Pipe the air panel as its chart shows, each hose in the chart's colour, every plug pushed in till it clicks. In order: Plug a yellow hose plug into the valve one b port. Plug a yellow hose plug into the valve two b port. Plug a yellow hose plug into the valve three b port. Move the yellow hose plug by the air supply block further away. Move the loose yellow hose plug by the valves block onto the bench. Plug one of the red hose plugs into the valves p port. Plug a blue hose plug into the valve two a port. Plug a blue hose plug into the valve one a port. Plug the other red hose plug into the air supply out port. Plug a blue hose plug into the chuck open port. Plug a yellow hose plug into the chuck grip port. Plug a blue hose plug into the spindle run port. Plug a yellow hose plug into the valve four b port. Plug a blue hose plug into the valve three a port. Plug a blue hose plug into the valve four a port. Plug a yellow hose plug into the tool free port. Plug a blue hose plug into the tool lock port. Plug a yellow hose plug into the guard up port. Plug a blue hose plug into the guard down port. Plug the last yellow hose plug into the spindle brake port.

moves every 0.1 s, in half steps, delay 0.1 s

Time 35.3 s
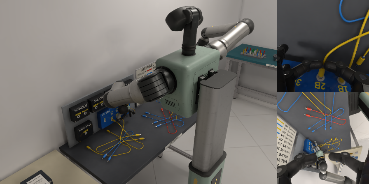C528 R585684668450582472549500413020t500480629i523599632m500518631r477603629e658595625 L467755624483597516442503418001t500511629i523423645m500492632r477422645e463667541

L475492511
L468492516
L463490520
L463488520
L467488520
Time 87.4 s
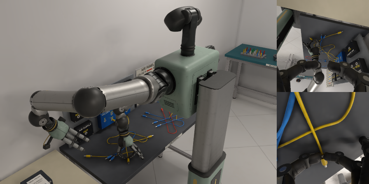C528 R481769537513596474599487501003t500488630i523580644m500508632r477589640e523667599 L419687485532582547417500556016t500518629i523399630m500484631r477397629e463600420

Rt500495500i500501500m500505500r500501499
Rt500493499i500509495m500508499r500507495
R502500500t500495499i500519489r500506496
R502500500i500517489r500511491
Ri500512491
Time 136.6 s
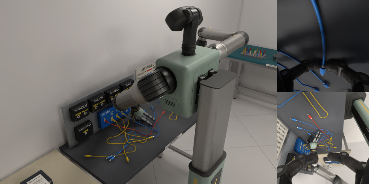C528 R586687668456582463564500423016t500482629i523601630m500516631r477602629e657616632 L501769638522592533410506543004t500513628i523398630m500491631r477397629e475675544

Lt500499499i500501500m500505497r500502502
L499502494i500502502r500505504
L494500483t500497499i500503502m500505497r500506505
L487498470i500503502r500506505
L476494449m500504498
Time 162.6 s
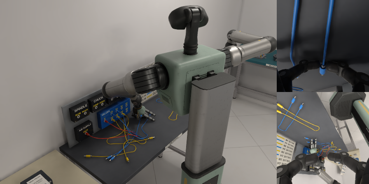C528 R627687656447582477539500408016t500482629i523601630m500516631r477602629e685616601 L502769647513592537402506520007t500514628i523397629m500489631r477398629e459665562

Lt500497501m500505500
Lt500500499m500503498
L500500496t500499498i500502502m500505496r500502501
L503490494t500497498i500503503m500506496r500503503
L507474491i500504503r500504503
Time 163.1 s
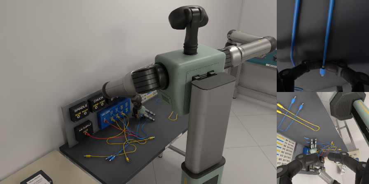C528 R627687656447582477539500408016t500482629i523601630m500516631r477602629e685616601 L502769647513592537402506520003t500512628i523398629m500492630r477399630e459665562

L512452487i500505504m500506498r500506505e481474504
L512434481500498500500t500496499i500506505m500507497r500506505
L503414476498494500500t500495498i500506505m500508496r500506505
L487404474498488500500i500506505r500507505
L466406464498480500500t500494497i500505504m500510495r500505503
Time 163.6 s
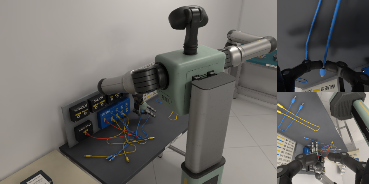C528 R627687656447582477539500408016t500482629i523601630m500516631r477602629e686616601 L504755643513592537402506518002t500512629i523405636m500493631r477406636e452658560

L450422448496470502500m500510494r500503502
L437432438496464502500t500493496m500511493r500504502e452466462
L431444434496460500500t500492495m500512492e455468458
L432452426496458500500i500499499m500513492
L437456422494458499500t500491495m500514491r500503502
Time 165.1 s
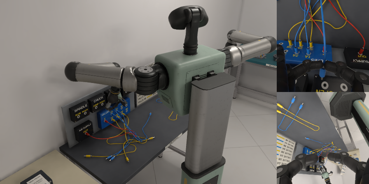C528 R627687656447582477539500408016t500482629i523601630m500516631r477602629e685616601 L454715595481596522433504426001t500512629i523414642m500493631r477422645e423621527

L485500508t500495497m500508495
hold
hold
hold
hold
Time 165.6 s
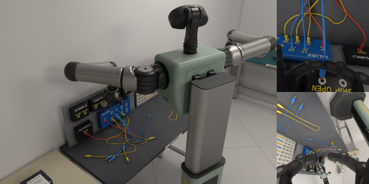C528 R627687656447582477539500408016t500482629i523601630m500516631r477602629e685615601 L450715598481596521434504425001t500512629i523412641m500493631r477423646e423620526

hold
L494500503496498496500
L487500507493496493500
L487500507
L491498505
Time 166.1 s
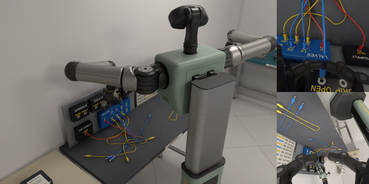C528 R627687656447582477539500408016t500482629i523601630m500516631r477602629e685615601 L448716599483597518436503424001t500512629i523412641m500493631r477423646e423620527

L494498503
L494498501
L494498501
L494498501
L494498501
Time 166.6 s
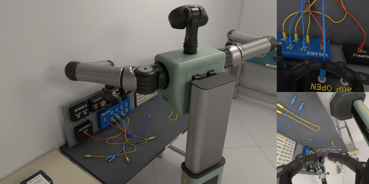C528 R627687656447582477539500408016t500482629i523601630m500516631r477602629e685615601 L447715600483597518436503424001t500511629i523412641m500493631r477423646e423620528

Lt500494497m500510494
Lt500493496m500511493r500499499
Lt500492495m500513492
L496496502t500491494m500515490
L494494503t500490494m500516489
L487490507502498498500
L481490512
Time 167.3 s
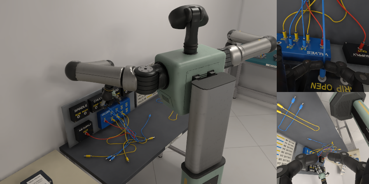C528 R627687656447582477539500408016t500482629i523601630m500516631r477602629e685615601 L446715600484597518435503424001t500511629i523412641m500493631r477422645e423620528

L476492515
L476492517
L473492521
L476492519
L478492518
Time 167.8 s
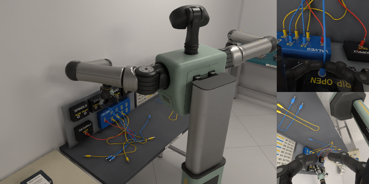C528 R628687656447582478539500408016t500482629i523601630m500516631r477602629e685615602 L444714602485597518434504425001t500511629i523412641m500493631r477423645e423620527

L486494513
L493496507
L500498500
L504502496
L504502496
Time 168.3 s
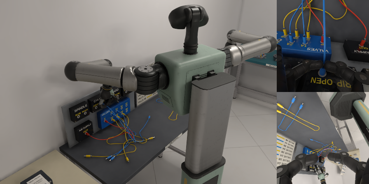C528 R627687656447582477539500408016t500482629i523601630m500516631r477602629e685615602 L444714602485597519435504425001t500511629i523412641m500493631r477423645e423620527

hold
hold
hold
Lm500516489
Lt500494495i500496497m500510492r500493497
Lt500501498i500494496m500500497r500488494
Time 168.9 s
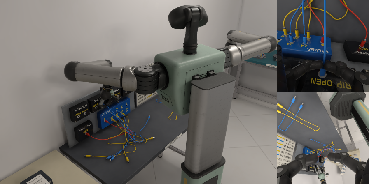C528 R627687656447582477539500408016t500482629i523601630m500516631r477602629e685615601 L444714602484597519435504424001t500511629i523411640m500493631r477423645e423620527

Lt500506500i500489491m500492499r500477486
L502498498t500507501i500489491m500491500r500484491
Lt500506501m500492501r500485489
Lt500503500i500495496
Lt500501500m500499500
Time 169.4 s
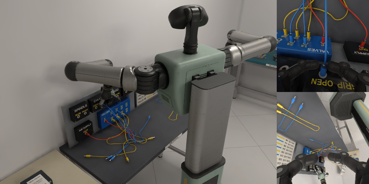C528 R627687656447582477539500408016t500482629i523601630m500516631r477602629e685615601 L445714602484597519436504423016t500518629i523399630m500484631r477400632e423620527

R496498496 L501496494r500498498
R483504488500496500500 L507484489
R467510476500492498500 L515468478500504500500e499480492
R440520461500488496500e495496507 L514450453502518502500e489470456
R417526448502484496500 L504438428503534506500
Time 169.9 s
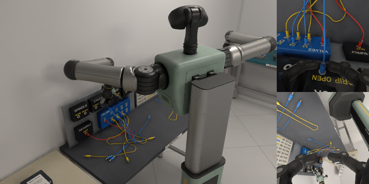C528 R620690652450583475544499410016t500482629i523601630m500516631r477602629e685615602 L447708597484597520432504427017t500518629i523397629m500484631r477397629e422616522

R405530437502480496500 L484446412507548507500
R399532436502480496500 L467462406509558507500
R399534438501480494500 L458474409509562507500
R402532440501480494500 L455480416511562507500
R402536442502478496500 L455480420511562505500
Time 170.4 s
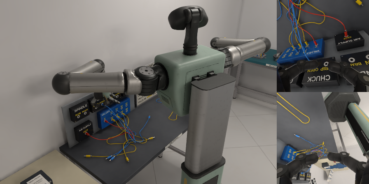C528 R596698637458585468559498419016t500482629i523601630m500516631r477602629e681619610 L440698576491594533406503466017t500518629i523397629m500484631r477397629e421617489

R404536443502478496500 L457480418512562503500
R402536440502480496500 L455480416512564503500
R402532440502480496500e421556569 L453482416512562501500
R402532440502480496500e407554570 L453482416512564499500e546524437
R402534442504480496500e393546568 L453482418512564499500
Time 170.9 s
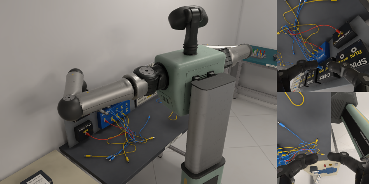C528 R569708621469587462574497432016t500482629i523601630m500516631r477602629e665634628 L429693554513589544403502524017t500518629i523397629m500484631r477397629e435626452

R400536442504480496500e384538563 L455484418510564497500
R406532445502480496500e381524555 L459484421509560495500e493476505
R431524456502484498500e403510539 L470488442506544497500e486472515
R457516471502490498500e435504523 L486492466502526498500e486482516
R471512476502492500500 L494492479500518500500e486488516
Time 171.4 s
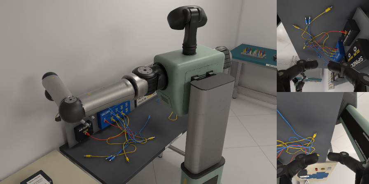C528 R545717608479589460584496446016t500482629i523601630m500516631r477602629e635643643 L418689535537584541426500567017t500518629i523397629m500484631r477397629e439625447

R470512478502492500500 L496492479500516500500e488486515
R466510480502494500500 L492492479500516498500e486478516
R455514473502492498500e430496514 L488494479500516498500e488470519
R438522461502486498500e404498513 L490496481500514498500e488468517
R425526455502484498500 L494496483500512498500e490474513
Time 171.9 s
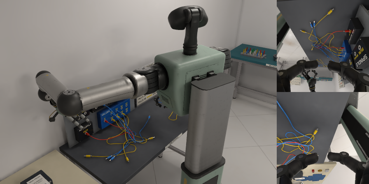C528 R534721601483590460588495453016t500482629i523601630m500516631r477602629e620645647 L416687530544583536437500578017t500518629i523397629m500484631r477397629e436620451

R415530448504482498500 Le495484511
R412532443504480498500 L502498496500504500500
R419528448504482498500e376508475
R432522458504486498500e392488475
R453516470502490500500e424484481
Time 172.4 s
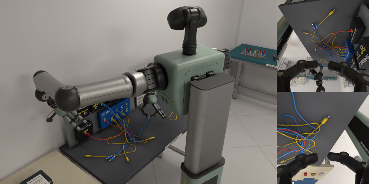C528 R512729587492591460595494469016t500482629i523601630m500516631r477602629e587649644 L415687528546582534441500581017t500518629i523397629m500484631r477397629e435616453

R472510481502494500500
R489504491
hold
hold
R502498500
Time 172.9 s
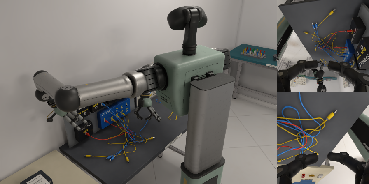C528 R506731584494592461596494472016t500482629i523601630m500516631r477602629e575647641 L415687528546582534441500581017t500518629i523397629m500484631r477397629e435616453

hold
hold
R504498500 L506498501
R506498503 L508498501
hold
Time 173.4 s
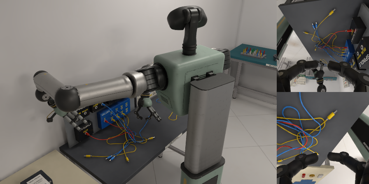C528 R506731584494592461596494472016t500482629i523601630m500516631r477602629e575647641 L415687528546582534441500581017t500518629i523397629m500484631r477397629e435616453

hold
hold
hold
B500500507
B500500519
B500500533
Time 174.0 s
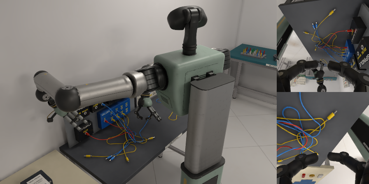C528 R506731584494592461596494473016t500482629i523601630m500516631r477602629e575647641 L415687528546582534440500580017t500518629i523397629m500484631r477397629e436616452

B500500545
B500500557
B500499566
B500499572
B500500574
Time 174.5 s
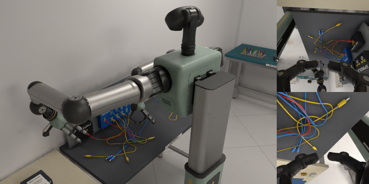C528 R495731572502592461599494491016t500482629i523601630m500516631r477602629e552647641 L416687500539582542427500568017t500518629i523397629m500484631r477397629e450616429

B500500573
B500500571
B500500566
B500500559
B500499550
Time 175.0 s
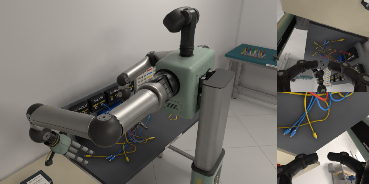C528 R482731549513592463598494520016t500482629i523601630m500516631r477602629e515647631 L428687457525582552410500544017t500518629i523397629m500484631r477397629e484616398

B500499538
B500500524
B500500510
R502500502
hold
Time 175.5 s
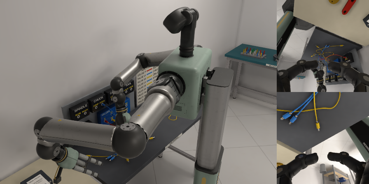C528 R480731540517592465595494530016t500482629i523601630m500516631r477602629e506647626 L435687444520582554406500534017t500518629i523397629m500484631r477397629e494616391

hold
hold
hold
R502518498
R500544498
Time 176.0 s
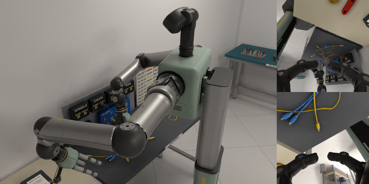C528 R480731541517592464595494530016t500482629i523601630m500516631r477602629e506647627 L435687444520582554406500535017t500518629i523397629m500484631r477397629e493616392

R500576496500498500500
R501600494
R502602496
R502588498
R504562500
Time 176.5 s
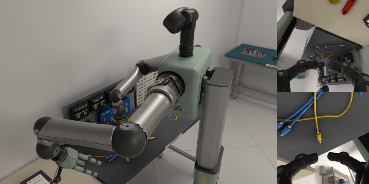C528 R479752539517592465595494531016t500482629i523601630m500516631r477602629e507657620 L435687444520582554406500535017t500518629i523397629m500484631r477397629e493616392

R504540500
R502518502
R502504500
R502498500500500500500
hold
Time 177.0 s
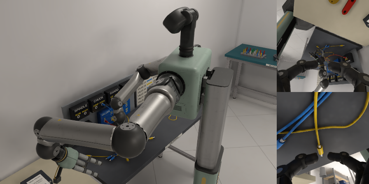C528 R479762539517592465595494530016t500482629i523601630m500516631r477602629e508662617 L435687444520582554406500535017t500518629i523397629m500484631r477397629e493616392

R502502502
R498518502500496500500
R494534501500492500500
R496534500
R498524500
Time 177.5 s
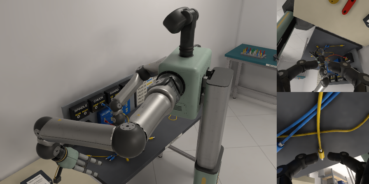C528 R478766540519592465594494533016t500482629i523601630m500516631r477602629e507663614 L435687444520582554406500535017t500518629i523397629m500484631r477397629e493616392

R502512502
hold
hold
hold
Rt500501500m500498499
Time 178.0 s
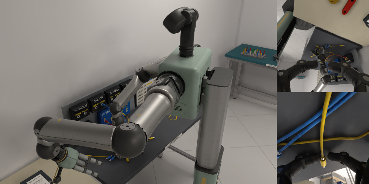C528 R478770540519592465594494534016t500482629i523601630m500516631r477602629e507665613 L435687444520582554406500535017t500518629i523397629m500484631r477397629e493616392

Rt500505500m500495499
Rm500495500
Rm500495500
Rt500503500m500495500
Rt500503500m500495500
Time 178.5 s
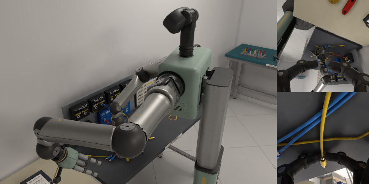C528 R478770540519592466594494534006t500487629i523601630m500511631r477602629e507665613 L435687444520582554406500535017t500518629i523397629m500484631r477397629e493616392

Rt500503500m500495500
Rt500504500m500496500
Rt500502499i500501499m500496498
Rt500504497i500499501m500492495r500498502
Rt500505497i500497503m500491495r500496504
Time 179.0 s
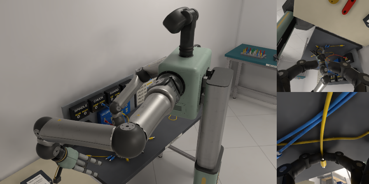C528 R478770540519592465594494534001t500489629i523601631m500507631r477602630e507665613 L435687444520582554406500535017t500518629i523397629m500484631r477397629e493616392

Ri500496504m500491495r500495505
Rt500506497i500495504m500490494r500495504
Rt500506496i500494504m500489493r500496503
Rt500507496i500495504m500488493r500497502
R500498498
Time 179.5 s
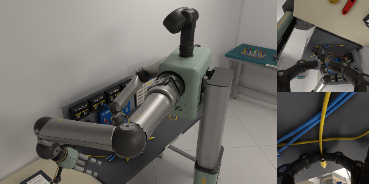C528 R478770540519592466594493534001t500489629i523598633m500507631r477593637e507665612 L435687444520582554406500535017t500518629i523397629m500484631r477397629e493616392

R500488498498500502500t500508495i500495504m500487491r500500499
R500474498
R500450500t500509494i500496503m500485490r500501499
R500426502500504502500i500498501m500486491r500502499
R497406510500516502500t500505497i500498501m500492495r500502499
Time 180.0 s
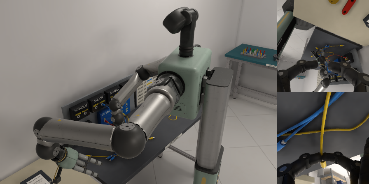C528 R477759540518592465594494533000t500489629i523590639m500506631r477587641e507660617 L435687444520582554406500535017t500518629i523397629m500484631r477397629e493616392

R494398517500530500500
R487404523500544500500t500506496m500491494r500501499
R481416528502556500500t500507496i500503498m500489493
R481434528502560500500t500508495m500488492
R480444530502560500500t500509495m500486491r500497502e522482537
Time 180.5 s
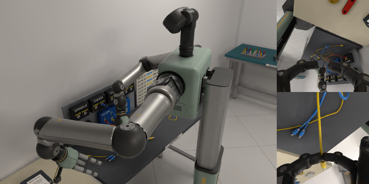C528 R473738545503592462600495496000t500489629i523585643m500506631r477589640e512654630 L435687444520582554406500535017t500518629i523397629m500484631r477397629e493616392

R480454530502560500500t500510494m500485490r500496502
R480458530502560498500
R481460528502560498500r500498501
R481462528502560500500r500497502
R482466530502560498500t500508495m500486491r500496502
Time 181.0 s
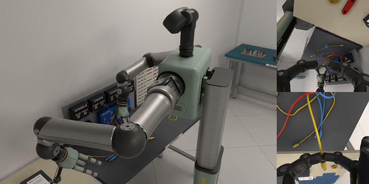C528 R467726553483593468582495443000t500490629i523585642m500506631r477585642e517650638 L435687444520582554406500535017t500518629i523397629m500484631r477397629e493616392

R480466530502560498500t500506496i500505497m500490494r500499500
R481468528502560498500t500503498i500507495m500494497r500503498e482464496
R481470528502560498500i500508494r500507496e475448493
R480470530502560498500i500507494r500507495e469434488
R481472528502560498500t500504498i500507495r500506496e464422482
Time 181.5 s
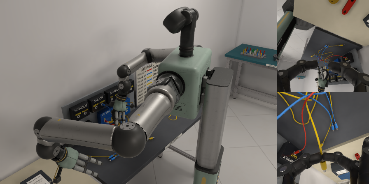C528 R461717561470594483538495408000t500490629i523589640m500506631r477586641e515643639 L435687444520582554406500535017t500518629i523397629m500484631r477397629e493616392

R481472528502562498500i500507495m500493496r500505497e461412473
R480472530500562496500t500505497m500493495e464412468 Le496500502
R480474532500562496500m500492495r500500501e468422464
R482476530500560496500t500506496i500500499m500491494r500498501e471426458 Le496504502
R482476530500560498500e475422455
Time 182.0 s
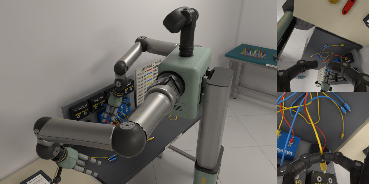C528 R454710569468595502482496402000t500490629i523596635m500506631r477592638e507621632 L435687444520582554406500535017t500518629i523397629m500484631r477397629e493615392

R480480532500562498500t500507496i500498501m500489493r500500499e477438453
R472492537500558496500i500493504r500497502e480468461
R465508542500550498500t500508495i500494504m500488492r500496503e483498472
R460526546500532500500i500494504m500487491r500494504e489516487
R459536544500514500500t500506497i500494504m500490494r500495503e493528495
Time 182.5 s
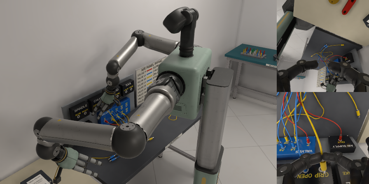C528 R446709579475595517436497423000t500490629i523589639m500506631r477587640e501609623 L435687444520582554406500535017t500518629i523397629m500484631r477397629e493616392

R468530535500504500500t500505497i500493504m500491495r500496502e495520495
R482518520t500506496i500493504m500490493r500497502e496510496
R495506509t500505497i500494503m500491495r500496502e498506498
Ri500495502m500492495e498504498
R502498500r500499500
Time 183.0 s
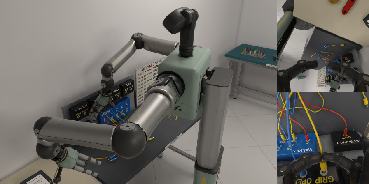C528 R440715586476595518433497426000t500490629i523580644m500506631r477581644e500613622 L435687444520582554406500535017t500518629i523397629m500484631r477397629e494616392

Rr500499500
R502500502498500500500r500498501
R499502506495502495500
R497504510491504493500
R497504508493502495500
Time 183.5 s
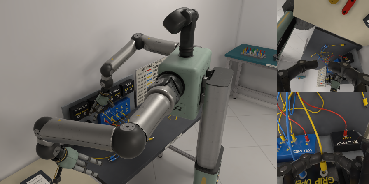C528 R439716586478596516432497427000t500490629i523577645m500506631r477579645e501613623 L435687444520582554406500535017t500518629i523397629m500484631r477397629e493616392

R499502506
R499498506
R497498506
R495498505
R497498506
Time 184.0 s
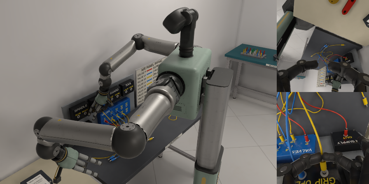C528 R438717588480597514432496427000t500490629i523577645m500506631r477578645e501614624 L435687444520582554406500535017t500518629i523397629m500484631r477397629e493616392

R497498506
R497496506
Rm500491495
R499496506t500506496m500490493
Rt500507495m500488492
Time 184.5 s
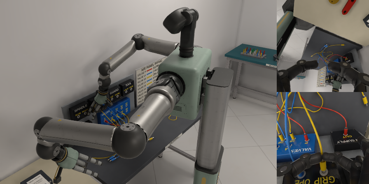C528 R437716588480597514432496427000t500490629i523577645m500506631r477578645e501614623 L435687444520582554406500535017t500518629i523397629m500484631r477397629e493616392

R499498506500502500500t500508495m500487491
Rt500509494m500485490
Rt500510494m500484489
hold
R497494508502500502500
R493490511
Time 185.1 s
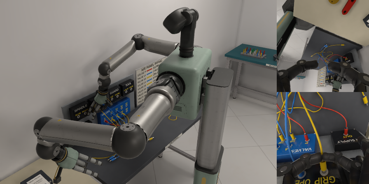C528 R437716589481597514431496427000t500490629i523577645m500506631r477578645e501615623 L435687444520582554406500535017t500518629i523397629m500484631r477397629e493616392

R488488519t500509494m500486490
R483490522t500507496i500503499m500489493r500502499
R481492526t500504498i500506497m500493496r500506497
R476492529i500510495r500509495
R481492526i500510495r500510494
